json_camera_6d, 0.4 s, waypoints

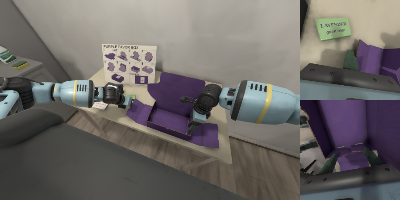R 227 117 540, -1 64 77, 33 -72 61, 83. L -125 33 692, 38 27 88, 90 11 -42, 0. Base. Head 20 50. Camera 573, 0 -64 -76
{"right": {"position": [0.227, 0.117, 0.540], "rotation": [-0.945, -0.256, 0.202, 0.326, -0.724, 0.608], "gripper": 0.083}, "left": {"position": [-0.125, 0.033, 0.692], "rotation": [0.208, -0.956, 0.205, 0.902, 0.107, -0.418], "gripper": 0.000}, "base": [0.000, 0.000, 0.000], "head": [0.351, 0.871]}

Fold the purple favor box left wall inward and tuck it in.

{"right": {"position": [0.228, 0.129, 0.549], "rotation": [-0.945, -0.253, 0.205, 0.326, -0.719, 0.614], "gripper": 0.085}, "left": {"position": [-0.116, 0.003, 0.653], "rotation": [0.131, -0.961, 0.244, 0.846, -0.020, -0.533], "gripper": 0.042}, "base": [0.000, 0.000, 0.000], "head": [0.350, 0.871]}
